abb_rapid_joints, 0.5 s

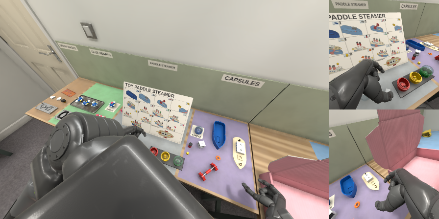R joints -23 33 -15 132 -3 -43 93, 350 -171 109, 42 63 -65, 83 -55 0, 40, tips 15 9 125, 15 84 125, 6 43 75, -10 40 66, -21 39 60. L joints -57 3 46 130 84 -56 -18, 137 333 92, 21 -55 -81, -95 -30 -4, 40, tips 15 -9 124, 15 -84 125, 6 -43 74, -10 -40 66, -21 -39 59. Torso joints 385. Base. Head 45 50. Camera 42 54 672, 46 45 -77, 70 -71 0
T_ROB_R: MoveAbsJ [-23.4,33.0,-14.9,131.6,-2.9,-43.1,92.8], vmax, fine, tool0;
T_ROB_R: g_MoveTo 40.3;
T_ROB_R: Set_thumb [15.2,8.5,124.6];
T_ROB_R: Set_index [15.1,84.4,125.3];
T_ROB_R: Set_middle [6.3,43.2,74.5];
T_ROB_R: Set_ring [-9.9,40.0,65.7];
T_ROB_R: Set_little [-21.4,39.0,59.6];
T_ROB_L: MoveAbsJ [-56.9,3.4,45.6,130.1,84.4,-56.5,-17.7], vmax, fine, tool0;
T_ROB_L: g_MoveTo 40.3;
T_ROB_L: Set_thumb [15.1,-8.5,124.0];
T_ROB_L: Set_index [15.0,-84.3,125.2];
T_ROB_L: Set_middle [6.4,-43.4,73.9];
T_ROB_L: Set_ring [-10.1,-40.1,66.2];
T_ROB_L: Set_little [-21.1,-38.9,59.4];
Set_torso [384.6];
Set_base [0.0,0.0,0.0];
Set_head [44.5,50.1];

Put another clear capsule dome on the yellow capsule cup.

T_ROB_R: g_MoveTo 40.8;
T_ROB_R: Set_thumb [15.2,8.6,124.6];
T_ROB_R: Set_index [15.1,83.8,125.3];
T_ROB_R: Set_middle [6.3,43.2,74.6];
T_ROB_R: Set_little [-21.2,39.0,59.8];
T_ROB_L: MoveAbsJ [-56.2,-1.2,53.5,119.4,93.7,-51.9,-17.0], vmax, fine, tool0;
T_ROB_L: g_MoveTo 40.7;
T_ROB_L: Set_thumb [14.6,-8.6,124.0];
T_ROB_L: Set_index [15.0,-83.8,125.1];
T_ROB_L: Set_middle [6.4,-43.4,74.0];
T_ROB_L: Set_ring [-10.1,-40.0,65.9];
T_ROB_L: Set_little [-20.7,-38.9,59.5];
Set_head [44.4,50.1];
